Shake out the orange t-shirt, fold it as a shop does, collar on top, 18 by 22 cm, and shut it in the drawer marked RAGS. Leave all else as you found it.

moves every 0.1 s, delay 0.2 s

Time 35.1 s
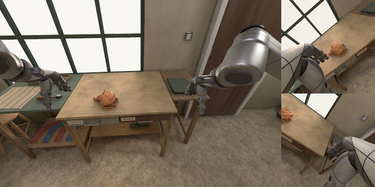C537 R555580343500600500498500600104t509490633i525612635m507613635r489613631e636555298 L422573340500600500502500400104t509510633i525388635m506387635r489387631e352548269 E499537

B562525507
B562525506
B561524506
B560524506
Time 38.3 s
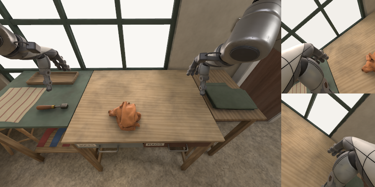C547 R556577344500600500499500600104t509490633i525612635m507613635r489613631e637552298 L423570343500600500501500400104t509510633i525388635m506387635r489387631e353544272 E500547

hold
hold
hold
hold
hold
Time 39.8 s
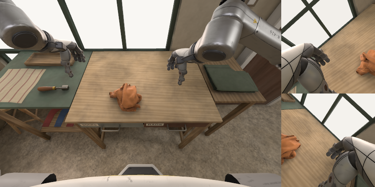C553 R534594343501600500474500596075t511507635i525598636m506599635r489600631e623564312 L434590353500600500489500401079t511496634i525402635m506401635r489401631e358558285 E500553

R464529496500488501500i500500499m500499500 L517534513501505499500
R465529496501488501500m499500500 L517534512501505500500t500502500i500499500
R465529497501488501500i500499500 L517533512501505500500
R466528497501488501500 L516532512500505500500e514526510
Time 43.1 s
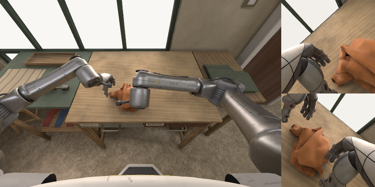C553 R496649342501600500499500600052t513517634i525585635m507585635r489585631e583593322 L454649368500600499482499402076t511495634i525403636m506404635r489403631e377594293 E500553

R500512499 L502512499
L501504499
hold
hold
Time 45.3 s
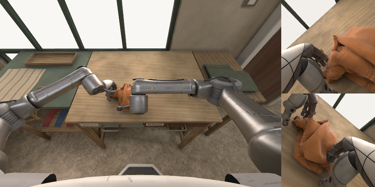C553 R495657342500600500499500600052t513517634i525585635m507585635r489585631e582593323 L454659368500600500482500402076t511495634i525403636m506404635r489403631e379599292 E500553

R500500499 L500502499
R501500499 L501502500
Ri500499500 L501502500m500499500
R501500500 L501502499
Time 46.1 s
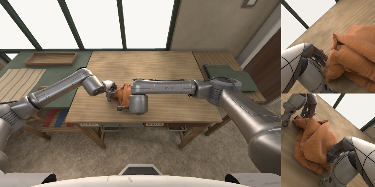C553 R495657343500600500499500600052t513517634i525585636m507585635r489585631e582594323 L454660368500600501482501402075t511495634i525403635m506404635r489403631e379599292 E500553

Ri501500500 Lm500497501
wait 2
Ri500500499
hold
R501499499500503500500e498497502 Lm501496502
R502499499500506500500e494494504
R502499498500509500500e491492506
R503499498500512500500i499500500e489490508
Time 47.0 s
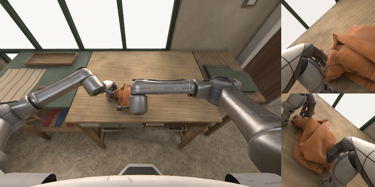C553 R495658343500600500504500600052t513517634i525585635m507585635r489585631e581593324 L454660368500600501482501402075t511495634i525403635m507405636r489403631e379599291 E500553

R503499498500513500500e487489509 Lm500495501
R503499499500513500500e487489508
R502501498500511500500e488492506
R500503498500509500500 Lm500494500
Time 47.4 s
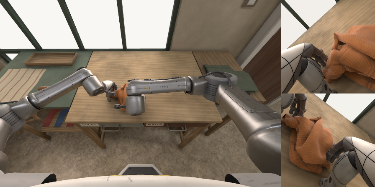C553 R496657342500600500521500598052t513517634i525585635m507585635r489585631e576589327 L454660368500600501482501402075t511495634i525403635m507404636r489403631e379599292 E500553

R499505498500506500500e490498503
R499504499500503500500i500500501e492495503
R500502500500501500500e496496502
Re499498501 Lm500495501
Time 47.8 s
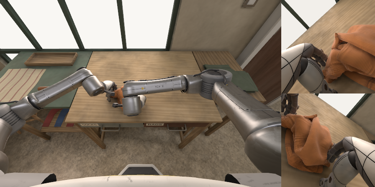C553 R496659342500600500530500595052t513517634i524585635m507585635r489585631e573588328 L454660368500600501482501402075t511495634i525403635m506404635r489403631e379599292 E500553

R501500499i501500500
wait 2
Ri500499500m500499500r500499500 Lm500497501r500501500
Rt501504501i500495500m500496500r500496500 Lt501497500i500504500m500503501r500504500
Rm500495500r500495500 Lt501496500i500505500m500505500r500505500
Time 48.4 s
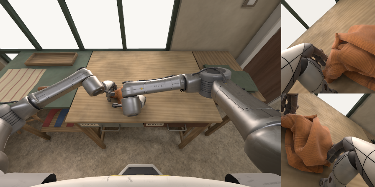C553 R496659342500600500530500595051t513517634i525584636m507585635r489585631e571586328 L454660368500600501482501402075t511494634i525403635m506403635r489403631e379599292 E500553

Rt501504500i500494500m500495500r500495500 L501501499t501496500i500505500r500505500
Rt501505500i500494500m500495500r500495500 Lt501496500i500505500m500505500r500505500
Rt501505500i500494500m500495500r500495500 Lt501496500i500505500m500505500r500505500
Rt501504500i500494500m500495500r500495500 Lt501496500i500505500m500505500r500505500
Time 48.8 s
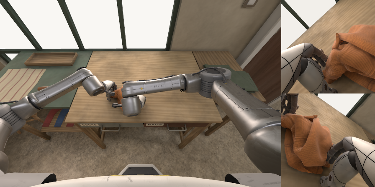C553 R496659342500600500530500595040t514522634i525579636m507578635r489579631e571586328 L454660368500600501482501402067t512491634i525409635m506406635r489409631e379599291 E500553

Rt501504500i500493500m500495500r500495500 Lt501496500i500505500m500505500r500505500
Rt501505500i500493500m500495500r500495500 Lt501495500i500505500m500505500r500505500
Ri500493500m500495500r500495500 Li500505500m500505500r500505500
Rt501505500i499493499m500495500r500495500 Lt501496500i500505500m500505500r500505500
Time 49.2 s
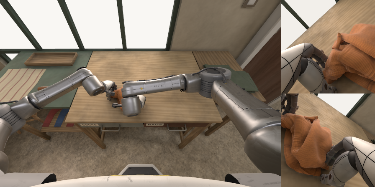C553 R496659342500600500530500595029t515527634i525573636m507573635r489573631e571586328 L454660368500600500482500402060t512487634i525412635m506411635r489415631e379599291 E500553

Rt501504500i499492499m500495500r500495500 Lt501496500i500505500m500505500r500505500
Rt501505500i500493500m500495500r500495500 Lt501496500i500505500m500504500r500505500
Rt501505500i500495500m500495500r500495500 Lt501496500i500505500m500504500r500505500
Rt501505500i500494500m500495500r500495500 Lt501496500i500505500m500504500r500505500
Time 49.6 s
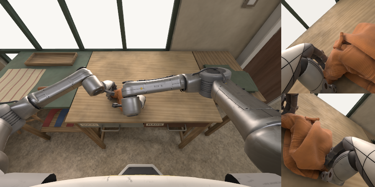C553 R496659342500600500530500595015t516534634i525563636m507565636r489565631e571586328 L454660368501600500482500402050t513482634i525415636m506418635r489422631e379599291 E500553

Rt501505500i500494500m500494500r500495500 Lt501496500i499506500m500504500r500505500
Rt501505500i500493500m500494500r500495500 Lt501496500m500504500r500505500
R501501499t501505500i500493499m500494500r500494500 Lt501496500i500506499m500504500r500505500
Rt501505500i500494498m500494499r500494500 Lt501496500i500506499m500504500r500505500
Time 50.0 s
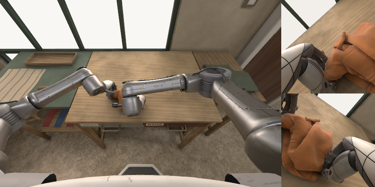C553 R496659342500600500530500595003t517539634i525558636m507559636r489560632e571586328 L454660368501600500482501402042t514478634i525417636m506422635r489428631e379599291 E500553

Rt501505500m500494500r500494500 Lt501496500i500506500m500504500r500505500
Rt501505500 Li500504500m500504500r500505500
Rt501508499 Lt501496500i500504500m500504500r500505500
Rt501507498i499499500m500498499 Lt501496500i500505500m500504500r500505500
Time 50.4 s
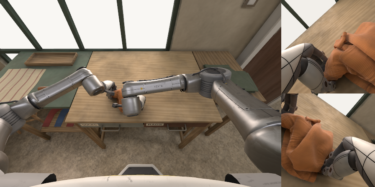C553 R496659342500600500530500595000t517542636i525550634m507552636r489552632e572587328 L454660368500600500482500402032t515474634i525423635m506428635r489436631e379599292 E500553

R500500499t502518493i498493497m499495496 Lt501495500m500504500r500505500
R500501499t503528488i496487494m499492495 Lt501495500i500505500m500504500r500505500
Rt504532485i494483492m499491495 Lt501495500i500506500m500504500r500505500
Rt504531485 L501501498t501496500i500506500m500504500r500505500
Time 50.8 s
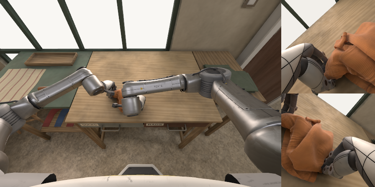C553 R496659342500600500530500595000t517545635i526552635m506551635r489551632e571587328 L454660368500600500482500402025t515470634i525426636m506433635r489441631e379599292 E500553

Rt504531485 Lt501496500i499507499m500504500r500505500
Rt504530485 Lt501496500i499507499m500505500
Rt504530485 Lt501496500i500507499m500505500
Rt504530485 Lt501496500i500505500m500505500
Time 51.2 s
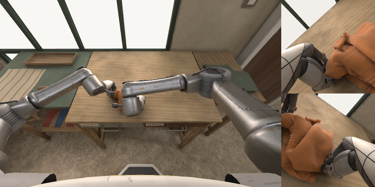C553 R496659341500600500530500595000t518546634i526552635m507550635r489551632e571587328 L454660368500600500482500402014t516465634i525432636m506438635r489448632e379599291 E500553

Rt504530486 Lt501495500i500504500m500505500
Rt504530486 Lt501495500i500504500m500505500
R501501500t504530485 Lt501494500i500505500m500505500
Rt504530485 Lt501492500i500505500m500505500
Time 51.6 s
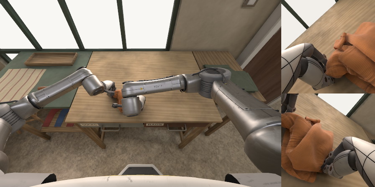C553 R496659342500600500530500595000t518546634i526552635m507550635r489551632e571587328 L454660368500600500482500402006t516463635i525439635m506444636r489449632e379599292 E500553

Rt504530485 L501501499t502491499i500506500
Rt504530485 Lt501495499i499507499m500504499
Rt504530485 Lt502490497i499505498m500504498
Rt504530485 L501501499t503478493i497510496m500507496
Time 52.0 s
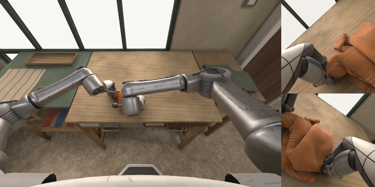C553 R496660342500600500530500595000t518546634i526552635m507550635r489551632e571587328 L454660368500600500482500402003t516463636i526442637m506446637r489449632e379599292 E500553

Rt504530485 Lt504466487i496514493m499510494
Rt504530485 Lt505460484i496517492m499512494
Rt504530485 Lt505460483i497516492
Rt504530485 Lt505460483i497516492
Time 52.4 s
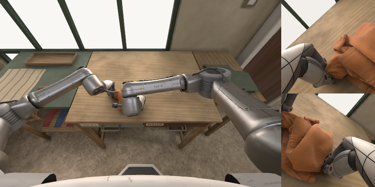C553 R496660342500600500530500595000t518546634i526552635m507550635r489551632e571587328 L454660368500600500482500402001t516463636i523446635m507446637r489449632e379599292 E500553

Rt504530485 L501502499t505460483
Rt504530485 Lt505459483
Rt504530485 L501501499t506459483
Rt504530485 Lt506459483
Rt504530485 Lt506459483
Rt504530485 Lt506459483
R501501499t504530485 Lt506459483
Rt504530485 Lt506459483
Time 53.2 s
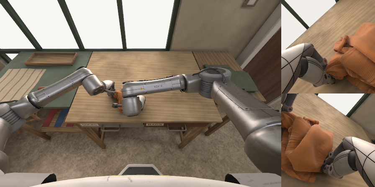C553 R496660342500600500530500595000t518546634i526552635m507550635r489551632e571587328 L454660368500600500482500402000t516463637i527449635m509446637r489449632e379599292 E500553

Rt504530485 Lt506459483
Rt504530485 Lt506459483
Rt504530485 Lt506459483
Rt504530485 Lt506459483
Rt504530485 L501501499t506459483
Rt504530485 Lt506459483
Rt504530485 Lt506459483
R501500500t504530485 Lt506459483
Rt504530485 Lt506459483
Rt504530485 Lt506459483
R501501499t504530485 Lt506459483
Rt504530485 Lt506459483
Rt504530485 Lt506459483
Rt504530485 Lt506459483
Rt504530485 Lt506459483
R501500499t504530485 Lt506459483
Rt504530485 Lt506459483
Rt504530485 Lt506459483
Rt504530485 Lt506459483
Rt504530485 Lt506459483
Rt504530485 Lt506459483
Rt504530485 Lt506459482
Rt504530485 Lt506459482
Rt504530485 Lt506459483
Rt504530485 L501500499t506459483
R501496500500499500500t504530485 L501496499t506459483
R503490501500498500500t504530485e502487505 L501491498t506459482
R505482501500496500500t504530485e504474510 L502482498t506459483
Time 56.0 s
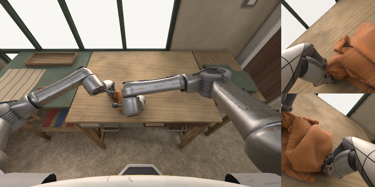C553 R496659342500600500530500595000t518547634i527552635m507550635r489551632e572587328 L454659368500600500482500402000t516463637i527449635m509446637r489449632e379599292 E500553

R506474501500494500500t504530485e507469510 L502474497t506459483
R507471502500493500500t504530485 L503470497t506459483
R507470502500493500500t504530485 L503470497t506459483
R507470502500492500500t504530485 L503470498t506459483
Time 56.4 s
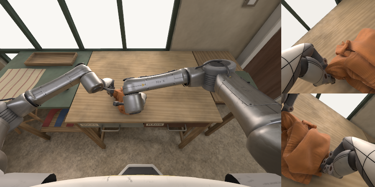C553 R497653342500600500525500597000t518547634i527552635m507550635r489551632e573578331 L455653367500600500482500402000t516463637i527449635m509445637r489449632e378596292 E500553

R507470502500492500500t500499500i498503500m500504500r500504500 L502470498500499500500t506459483
R507470502500493500500 L502470498t506459483
R507471502500493500500 L502470497t506459483e500490507
R507470502500493500500t502515495i498492497m499497498 L502469497t506459483
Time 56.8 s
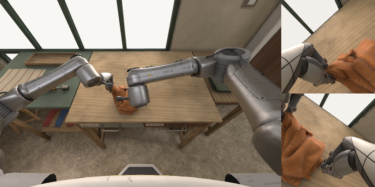C553 R500641343500600500514500599000t518546634i526553636m507552635r489552632e579568333 L455641367500600500483500401000t516463637i527449635m509445637r489449632e376590295 E500553

R507471502500493500500t501513496i498493498m500498499 L503470497t506459483
R506474501500494500500t501503499i500497499m501500500 L503475498t506459483
R505481500499495500500t500500499i500498499m500501500 L502480498t506459483
R503489500 L501488498t506459483
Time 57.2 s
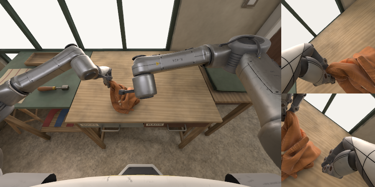C553 R502629345500600501504499600000t518547634i525556636m506554635r489555632e585558333 L456629366500600500483500401000t516463637i527449635m509445637r489449632e375585297 E500553

R501495500500499500500t501503499i499497499m500499500 Lt506459482
Rt501504499m500499500 Lt506459482
Lt506459483
L501499499t506459483
